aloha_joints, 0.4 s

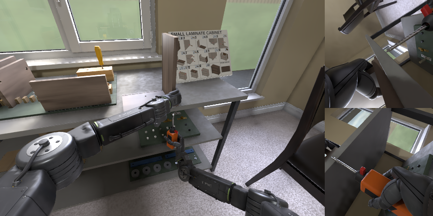R joints 28 32 -57 70 -98 -51 -118, 628 -199 571, 70 62 35, 64 -77 8, 26, tips 12 11 105, 17 55 106, 4 43 100, -11 41 96, -24 48 90. L joints 85 -6 -90 61 12 -27 -7, 678 -215 766, 98 -6 -21, 6 100 0, 16, tips 9 -22 104, 18 -49 105, 8 -51 105, -10 -51 102, -24 -51 93. Torso joints 397. Base. Head -16 34. Camera 139 -25 1086, 80 -22 -56, -27 -96 0
[1.486, -0.107, -1.576, 1.057, 0.213, -0.468, -0.115, 0.20, 0.009, -0.022, 0.104, 0.018, -0.049, 0.105, 0.008, -0.051, 0.105, -0.010, -0.051, 0.102, -0.024, -0.051, 0.093, 0.487, 0.559, -0.990, 1.228, -1.711, -0.885, -2.058, 0.32, 0.012, 0.011, 0.105, 0.017, 0.055, 0.106, 0.004, 0.043, 0.100, -0.011, 0.041, 0.096, -0.024, 0.048, 0.090, 0.397, 0.000, 0.000, 0.000, -0.273, 0.592]

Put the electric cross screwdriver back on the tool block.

[1.461, -0.017, -1.567, 1.393, 0.128, -0.710, -0.046, 0.56, 0.012, -0.011, 0.104, 0.017, -0.074, 0.104, 0.005, -0.066, 0.105, -0.010, -0.066, 0.102, -0.023, -0.068, 0.092, 0.486, 0.560, -0.990, 1.230, -1.710, -0.882, -2.061, 0.14, 0.010, 0.034, 0.103, 0.017, 0.040, 0.102, 0.004, 0.032, 0.093, -0.008, 0.033, 0.091, -0.021, 0.041, 0.087, 0.397, 0.000, 0.000, 0.000, -0.273, 0.592]
